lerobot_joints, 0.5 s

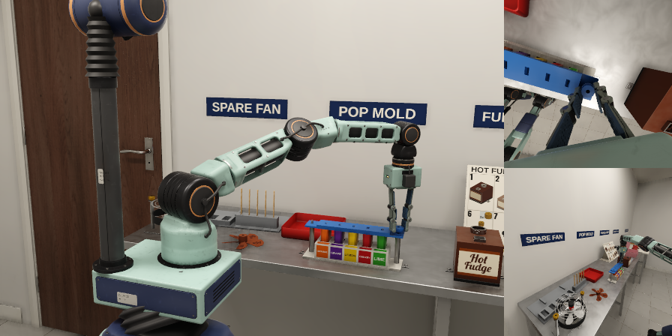R joints 26 70 -51 35 -133 -86 -85, 568 -434 133, 0 0 -100, 54 -84 0, 27. Torso joints 337. Base. Camera -976 -534 615, 92 34 -20, 35 -94 0
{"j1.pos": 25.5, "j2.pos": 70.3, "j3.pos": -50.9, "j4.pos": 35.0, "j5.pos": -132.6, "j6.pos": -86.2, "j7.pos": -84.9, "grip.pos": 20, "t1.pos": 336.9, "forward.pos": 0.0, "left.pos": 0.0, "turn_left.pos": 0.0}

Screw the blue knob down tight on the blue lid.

{"j1.pos": 24.3, "j2.pos": 71.2, "j3.pos": -55.8, "j4.pos": 35.5, "j5.pos": -128.3, "j6.pos": -87.1, "j7.pos": -23.2, "grip.pos": 16, "t1.pos": 335.9, "forward.pos": 0.0, "left.pos": 0.0, "turn_left.pos": 0.0}
